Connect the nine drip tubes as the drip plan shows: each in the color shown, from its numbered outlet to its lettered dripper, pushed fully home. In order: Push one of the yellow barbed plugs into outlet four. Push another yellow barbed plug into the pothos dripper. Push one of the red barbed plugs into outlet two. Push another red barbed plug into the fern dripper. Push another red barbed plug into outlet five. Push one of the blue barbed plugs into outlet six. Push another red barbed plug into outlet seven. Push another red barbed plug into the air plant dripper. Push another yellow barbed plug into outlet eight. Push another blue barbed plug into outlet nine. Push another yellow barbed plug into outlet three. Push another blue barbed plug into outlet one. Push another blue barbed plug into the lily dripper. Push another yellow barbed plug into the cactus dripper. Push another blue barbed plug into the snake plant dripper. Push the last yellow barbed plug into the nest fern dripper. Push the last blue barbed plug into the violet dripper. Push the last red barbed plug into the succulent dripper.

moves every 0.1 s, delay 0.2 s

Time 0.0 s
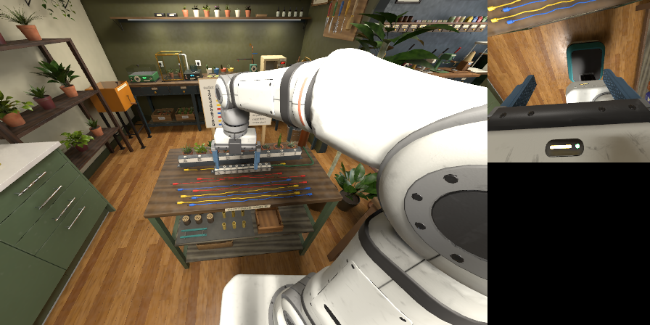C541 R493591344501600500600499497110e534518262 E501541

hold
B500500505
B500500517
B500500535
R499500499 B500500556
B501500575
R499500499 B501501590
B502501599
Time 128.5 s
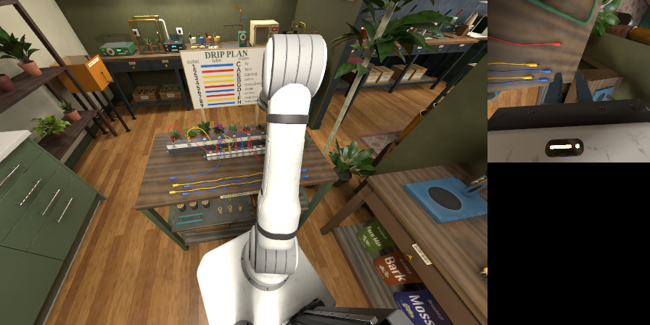C549 R557631405561579512562444555020e517528324 E474549

R496519483487487494500
R497520484487487494500
R497521486487487494500
R498523488487486495500
R498524490487486495500
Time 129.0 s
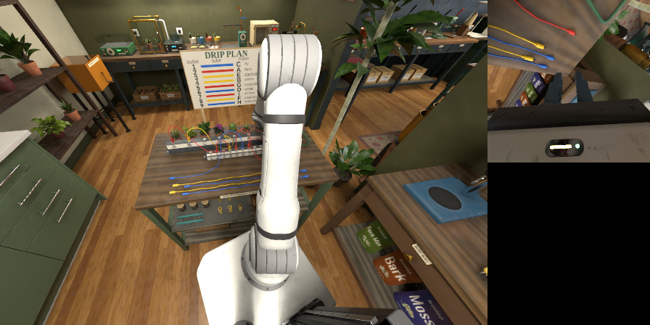C549 R555640396566574510540454580020e515529327 E474549

R498524491487486494500
R498525492487486494500
R498526494487486494500
R499526494487487494500
R499525495487487494500
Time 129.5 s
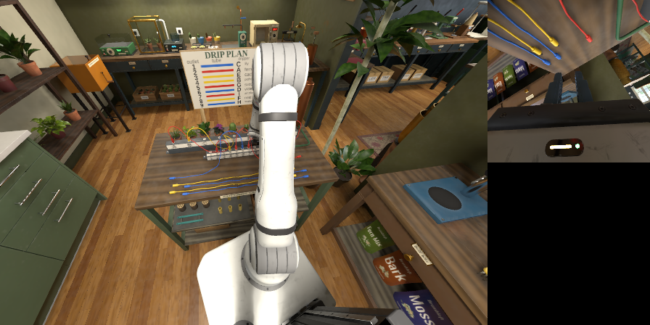C549 R554653392571570510514472595020e514535335 E474549

R499525495487486495500
R499525495487486495500
R499524496488487495500
R499516498492492496500
R500506499
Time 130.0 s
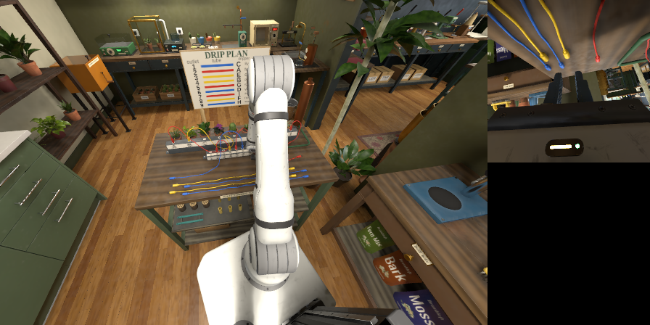C549 R553666389575565512489495599020e511543345 E474549

hold
hold
hold
R510503502500500500496
R522506504500499500500
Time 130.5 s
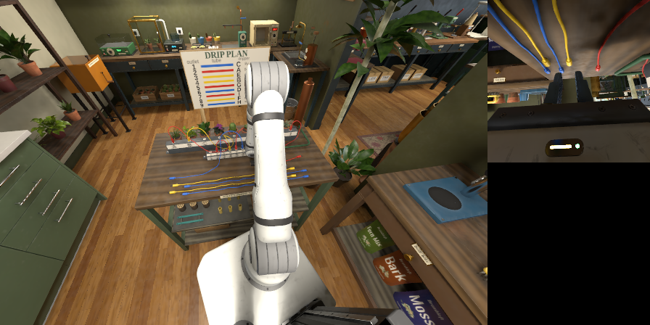C549 R553668389576564512484500599020e511544346 E474549

R531511505
R531514506500499500500
R523519504500499500500
R514520503
R505518501500499500500
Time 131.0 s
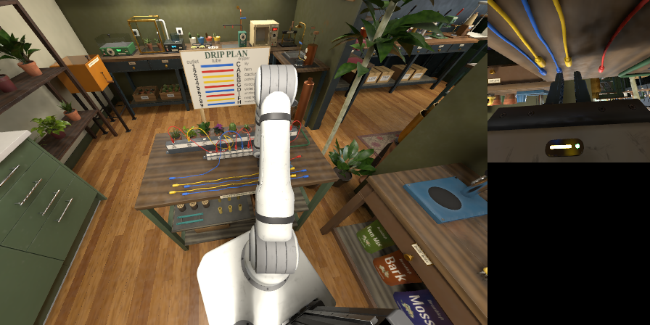C549 R565673391576564513483500599016e519549351 E474549

R501512500
R500506499
R500502500
hold
hold
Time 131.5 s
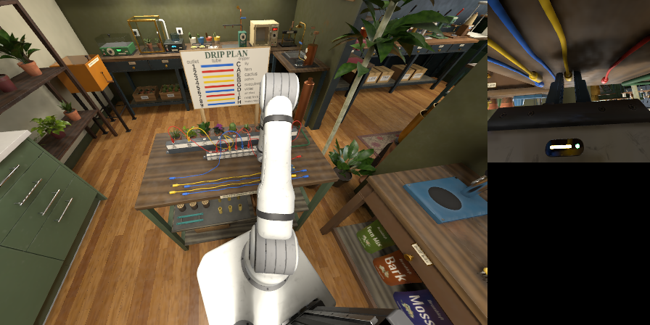C549 R567680391576564513482500598016e521553354 E474549

R500502500500500500484
hold
hold
hold
hold
hold
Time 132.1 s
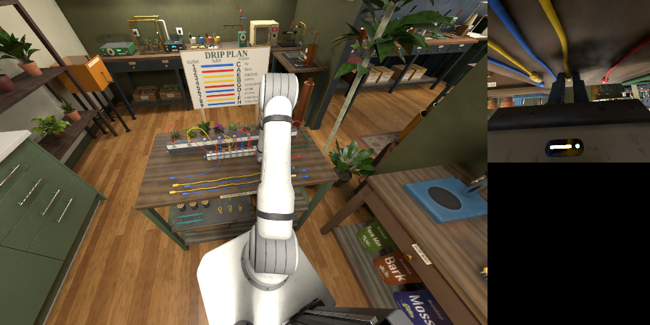C549 R567680391576564513483500598011e520553354 E474549

R500495501501500502500
R500483501501501504500
R499469501503504508500
R495461502504507513500
R492458504505508516500
R489459507505508517500
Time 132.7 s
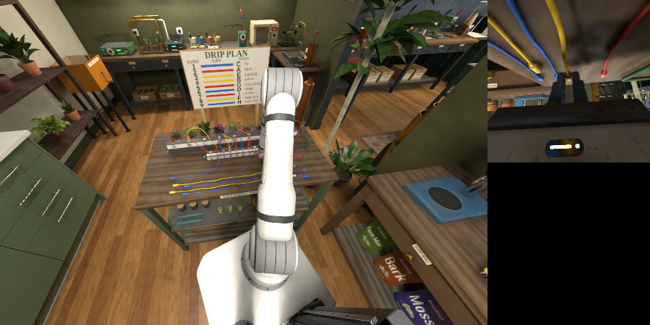C549 R567672391571569513486496599011e522543345 E474549

R488459508506509517500
R487460508506509518500
R485460509505509518500
R483462510505508518500
R480464512506508518500
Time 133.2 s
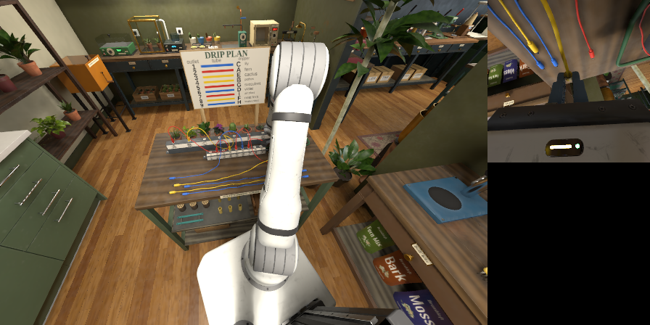C549 R561651395550586511504485599011e523529326 E474549

R478466513506508518500
R475469515505509518500
R471474517505509518500
R468479519505509517500
R465484520505508517500
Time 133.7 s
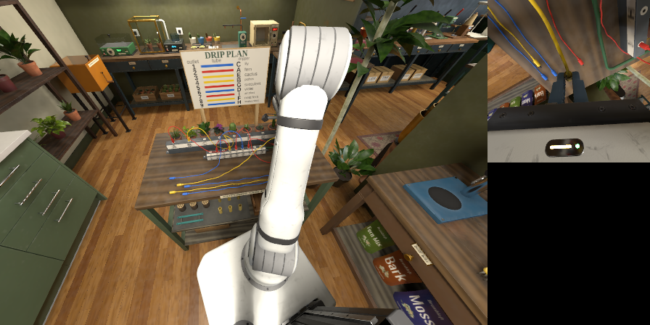C549 R550633402524596515524479595011e522524317 E474549

R464490522506508518500
R464495522506509518500
R464502522506509518500
R465510522505508518500
R469520521506508518500
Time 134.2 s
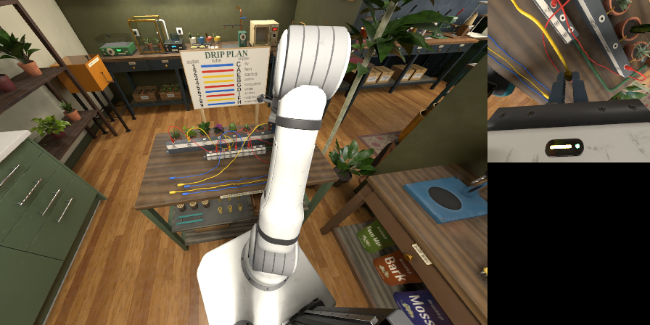C549 R533627413497597523545480587011e522525318 E474549

R474528520506509518500
R480535517506509518500
R485539514505509518500
R490542511505509517500
R493543509506509517500
